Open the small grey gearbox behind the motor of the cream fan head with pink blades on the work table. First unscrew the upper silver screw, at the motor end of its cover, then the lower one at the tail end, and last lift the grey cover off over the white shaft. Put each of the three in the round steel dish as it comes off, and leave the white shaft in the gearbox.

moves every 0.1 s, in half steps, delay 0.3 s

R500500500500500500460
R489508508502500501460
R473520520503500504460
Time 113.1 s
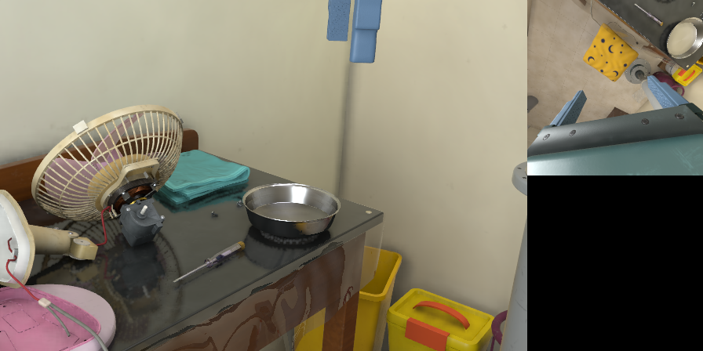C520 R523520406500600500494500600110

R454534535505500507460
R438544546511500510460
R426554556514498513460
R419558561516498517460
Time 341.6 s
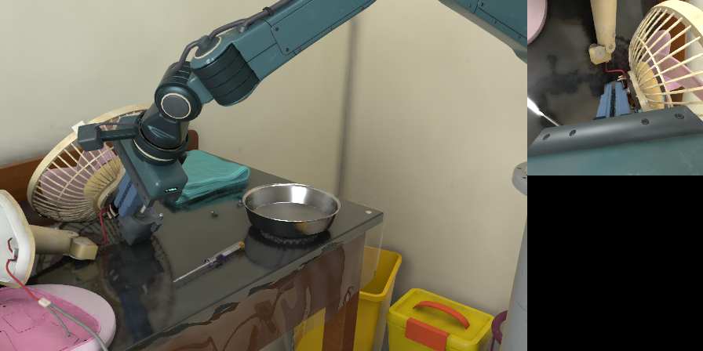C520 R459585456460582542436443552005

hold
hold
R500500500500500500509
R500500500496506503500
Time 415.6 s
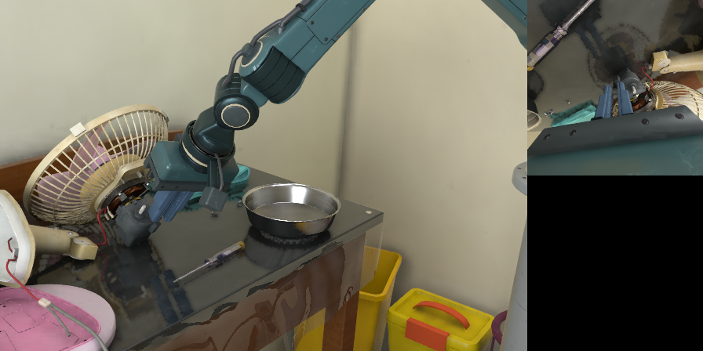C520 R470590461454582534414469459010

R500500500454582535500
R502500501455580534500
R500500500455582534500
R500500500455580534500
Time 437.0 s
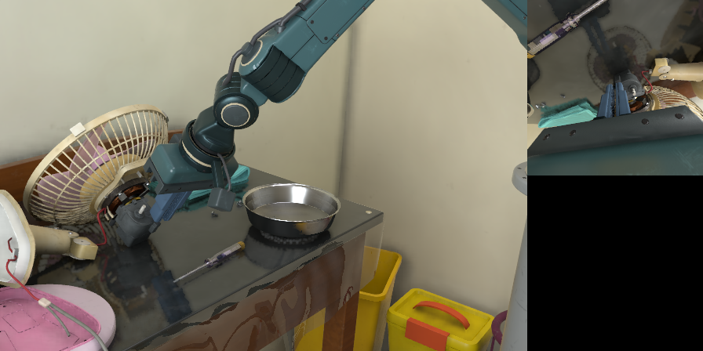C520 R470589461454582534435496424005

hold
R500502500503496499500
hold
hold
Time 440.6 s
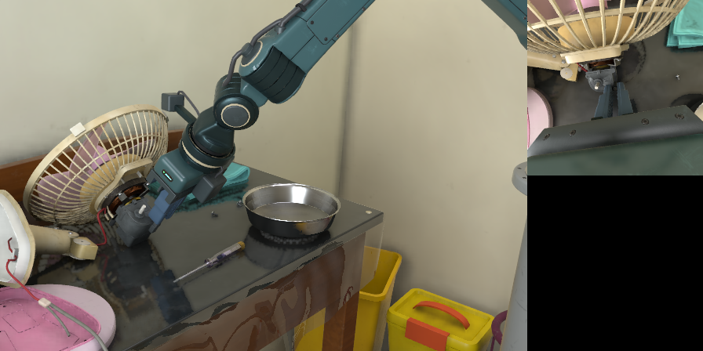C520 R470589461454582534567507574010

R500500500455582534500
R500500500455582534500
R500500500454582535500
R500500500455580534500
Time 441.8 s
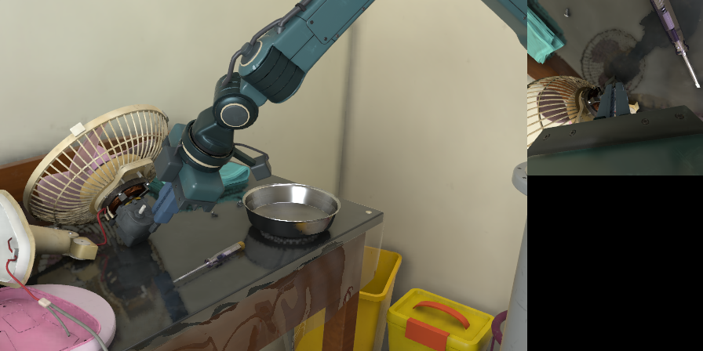C520 R470589461454582534522547415005

R500500500545420466500
R500500500545418466500
R500500500545418466500
R500500500545418466500
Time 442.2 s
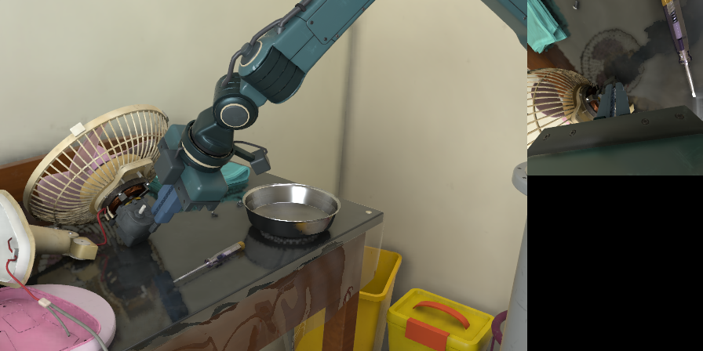C520 R470589461454582535554556438005

R500500500545418466500
R500500500545420466500
R500500500546418465500
R500500500546418465500
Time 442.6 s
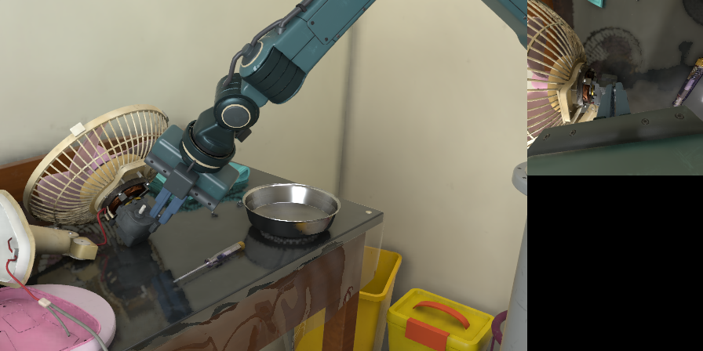C520 R470589461454582534588547507005

R500500500545418466500
R500500500545420466500
R500500500546420465500
R500500500545420466500
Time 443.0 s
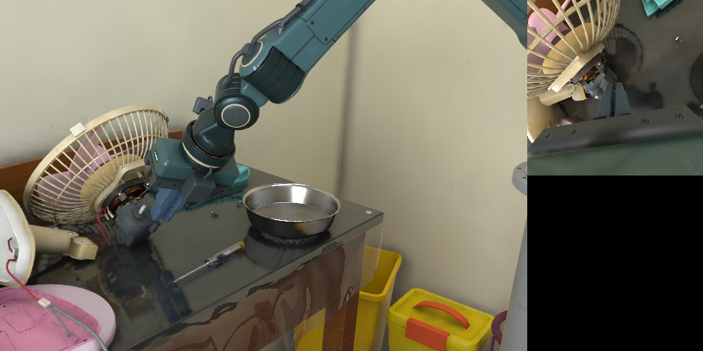C520 R470589461454582534577518561005

R500500500545418466500
R500500500545418466500
R500500500546418465500
R500500500546420465500
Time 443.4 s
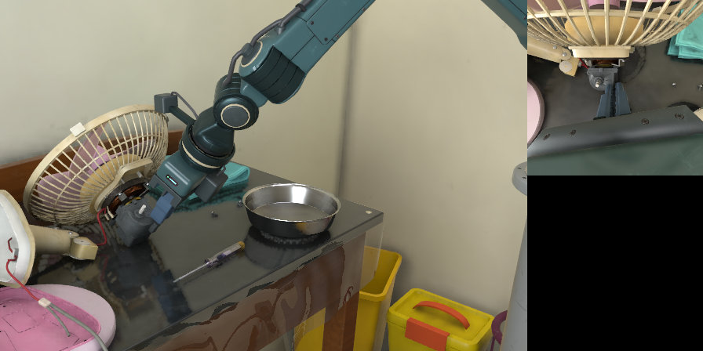C520 R470589461454582534530478593005

R500500500545420466500
R500500500545418466500
R500500500545418466500
R500500500545418466500
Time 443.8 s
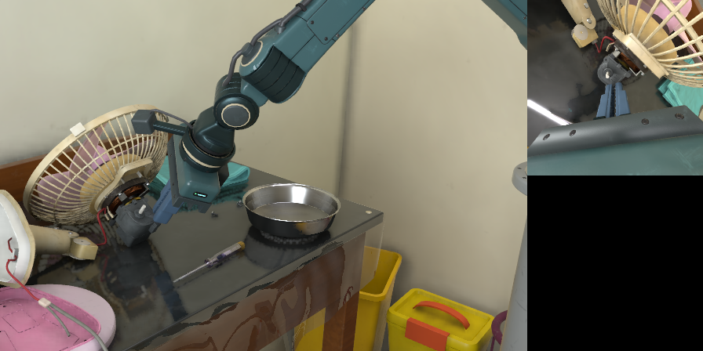C520 R470589461454582534468449580005

R500500500546418465500
R500500500545418466500
R501500498547418467500
R501500498545420466500
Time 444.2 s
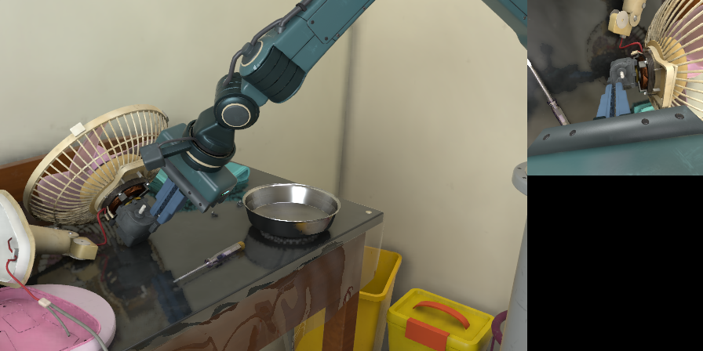C520 R470589461454582534418446520005

R501500498545420466500
R500500500545418466500
R500500500545418466500
R500500500546418465500
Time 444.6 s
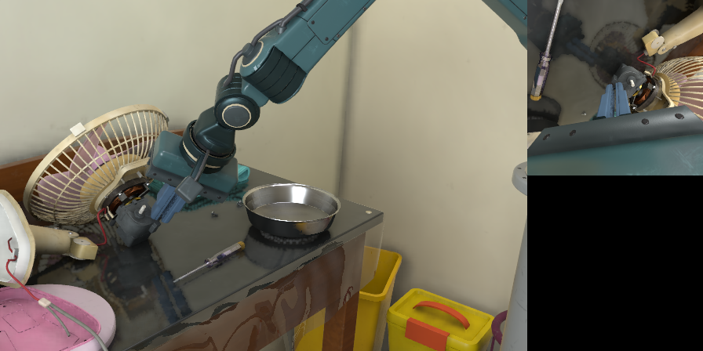C520 R470589461454582534413467463005

R500500500546418465500
R500500500544422468500
R500500500530448479500
hold
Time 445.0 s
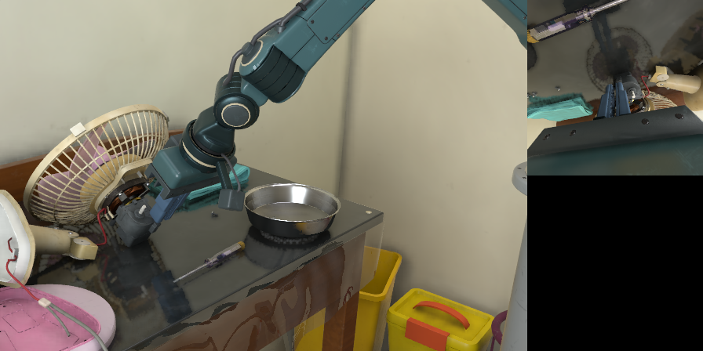C520 R470589461455582534447506415005

hold
R500500500500498500500
hold
R500500500500500500500
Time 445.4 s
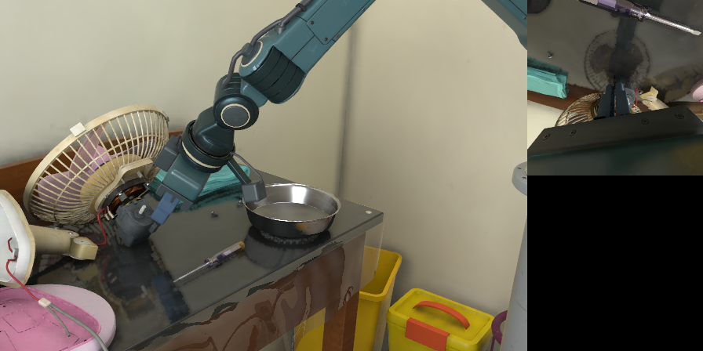C520 R470589461454582535477527406005

R500500500500502500510
R500500500500500500505
hold
hold
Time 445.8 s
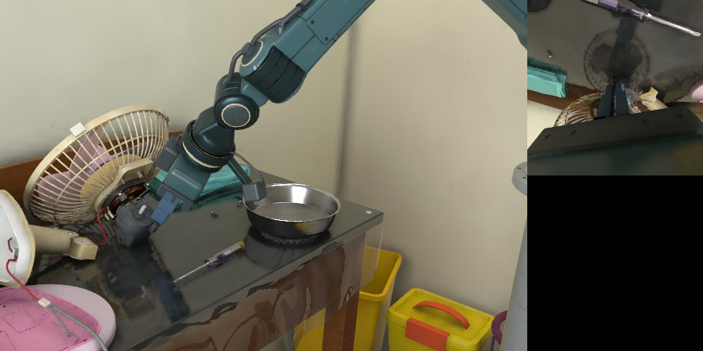C520 R470589461454582534477527406005

hold
hold
R500500500497504501500
R500500500483530512500
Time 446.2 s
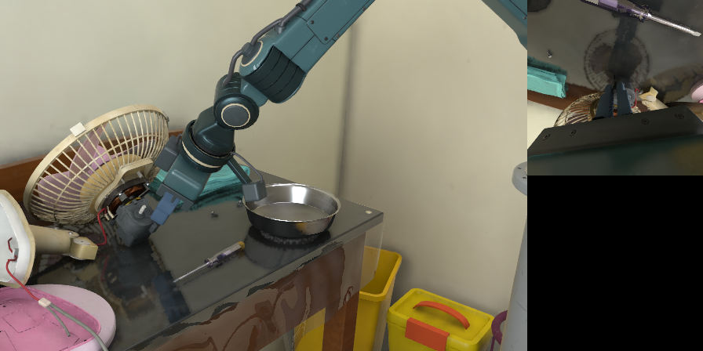C520 R470589461454582534478527406010

R500500500467560526500
R500500500457578533500
R500500500455580534500
R500500500455580534500
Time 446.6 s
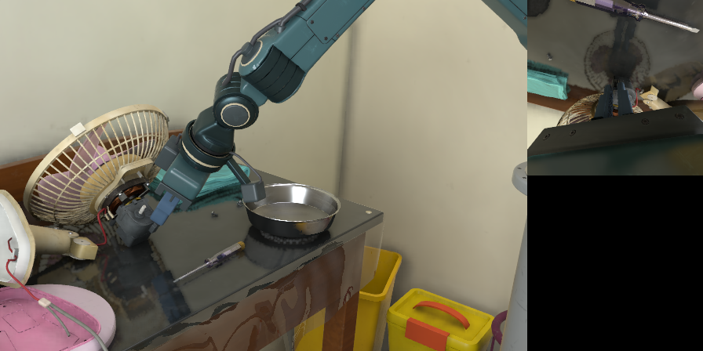C520 R470589461454582534463517409010

R500500500455580534500
R500500500455582534500
R500500500455582534500
R500500500455582534500
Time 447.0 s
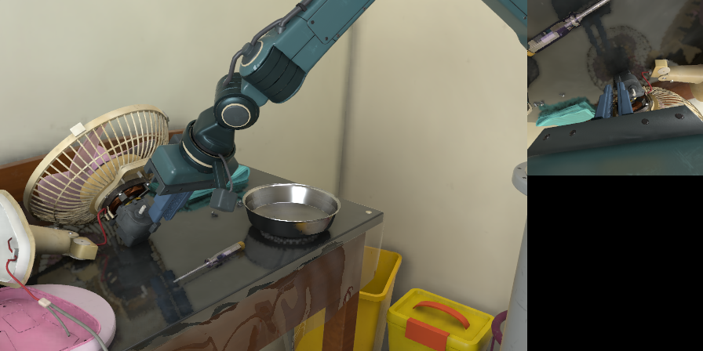C520 R470589461454582534420478445010

R500500500455580534500
R500500500455580534500
R500500500455580534500
R500500500455582534500
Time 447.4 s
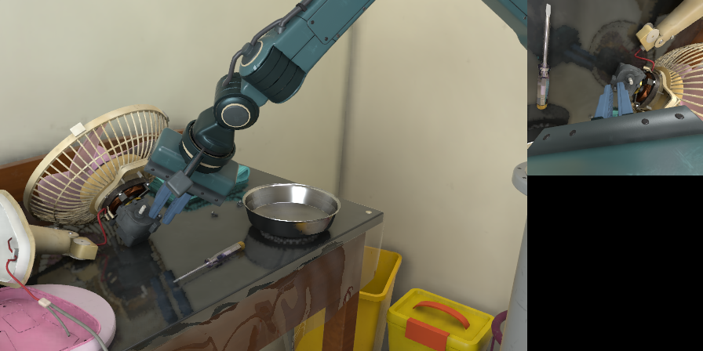C520 R470589461454582534415449509010

R500500500455582534500
R500500500455580534500
R500500500455580534500
R500500500455582534500
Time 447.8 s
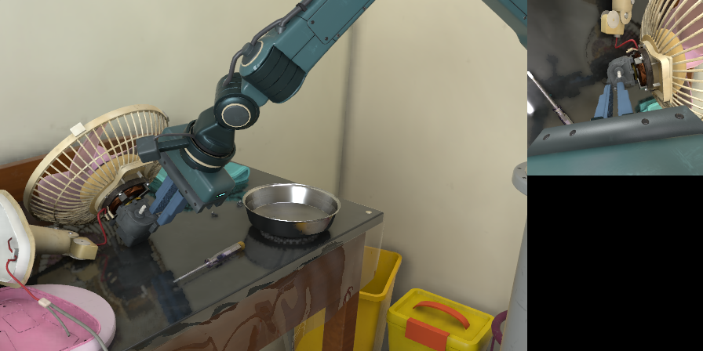C520 R470589461454582534452445568010

R500500500455582534500
R500500500454582535500
R500500500455582534500
R500500500455580534500
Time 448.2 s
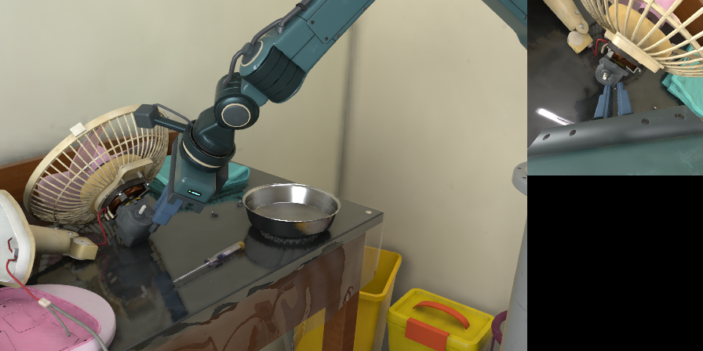C520 R470589461454582534520472594010

R500500500455580534500
R500500500454582535500
R500500500455582534500
R500500500455580534500
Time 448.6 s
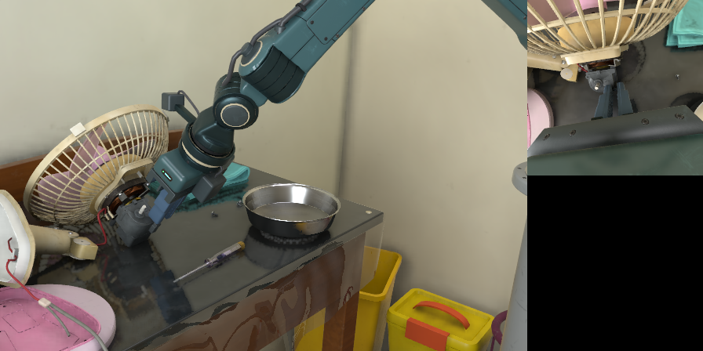C520 R470589461454582534567506574010

R500500500455580534500
R500500500455582534500
R500500500455582534500
R500500500455582534500
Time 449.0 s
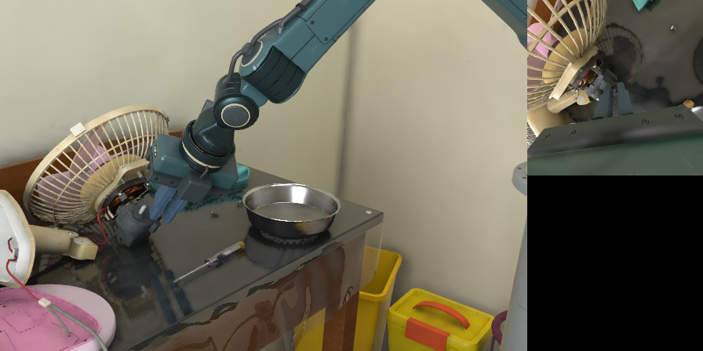C520 R470589461454582534589542518010

R500500500454582535490
R500500500455580534500
R500500500455580534500
R500500500465566527500
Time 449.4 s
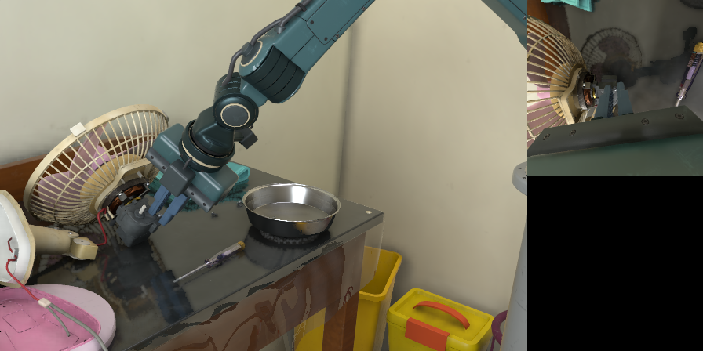C520 R470589461455582534567557453010

R500500500481536515500
R500500500503496499500
R500500500524456483500
R500500500539430470500
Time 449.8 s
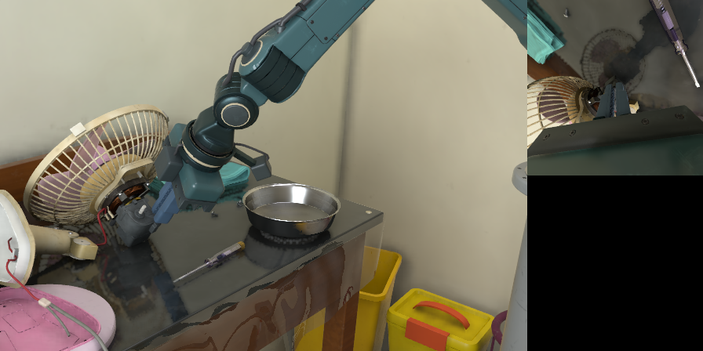C520 R470589461454582534521548415005

R500500500545420466500
R500500500545418466500
R500500500545418466500
R500500500545420466500
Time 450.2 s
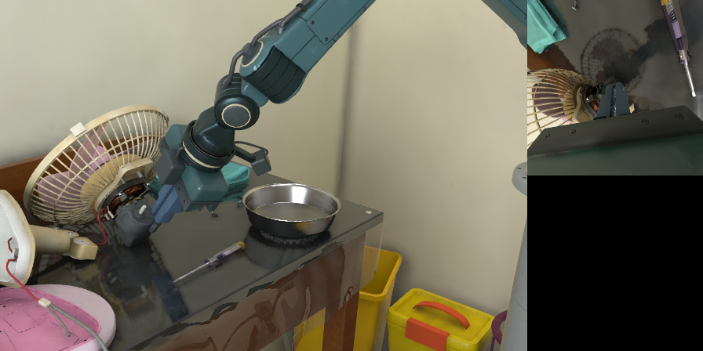C520 R470589461454582534554556437005

R500500500545420466500
R500500500546418465500
R500500500546418465500
R500500500545418466500
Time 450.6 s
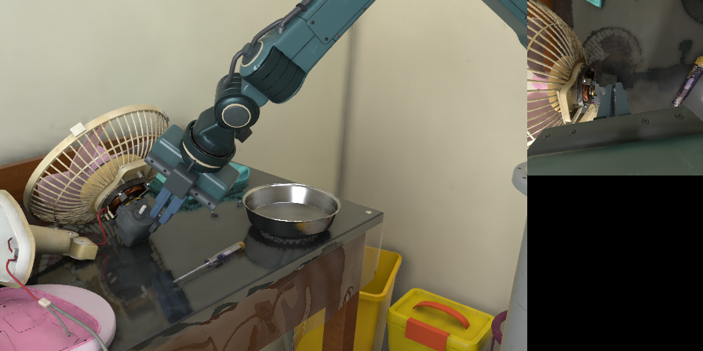C520 R470589461454582534588547506005

R500500500545418466500
R500500500545418466500
R500500500545420466500
R500500500545418466500
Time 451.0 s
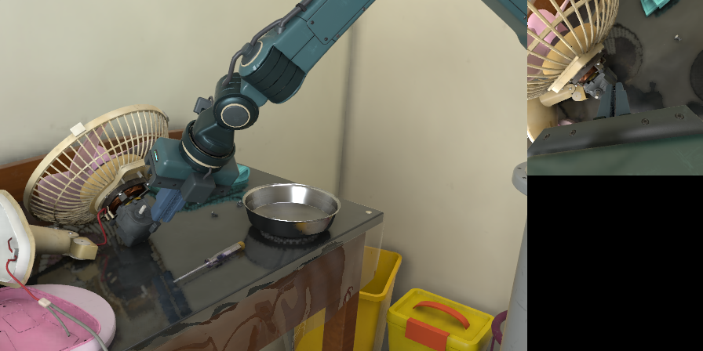C520 R470589461454582534578518561005

R500500500545420466500
R500500500545420466500
R500500500546418465500
R498500499545418466500
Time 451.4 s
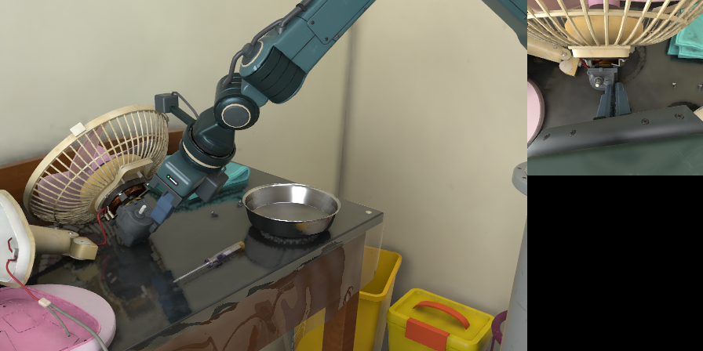C520 R470589461454582534531479593005

R498500499545418466500
R500500500545418466500
R500500500545420466500
R500500500545418466500
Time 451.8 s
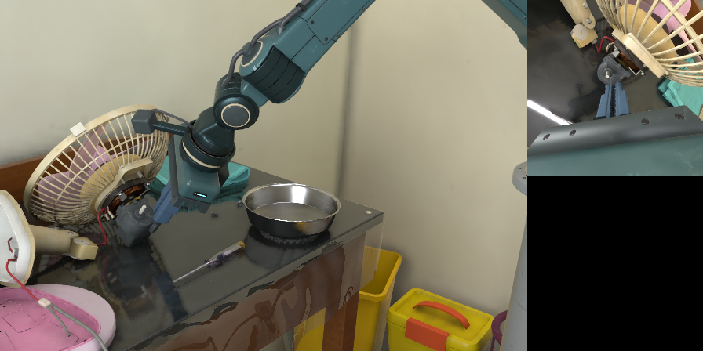C520 R470589461454582534468449580005

R500500500545418466500
R500500500545418466500
R500500500546418465500
R500500500546418465500
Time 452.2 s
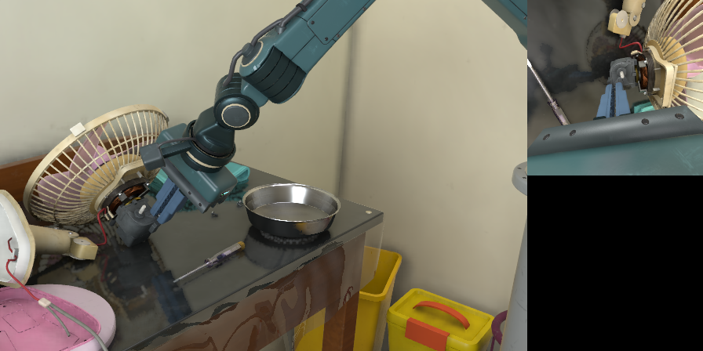C520 R470589461454582534418446520005

R500500500545420466500
R500500500545418466500
R500500500545418466500
R500500500545418466500
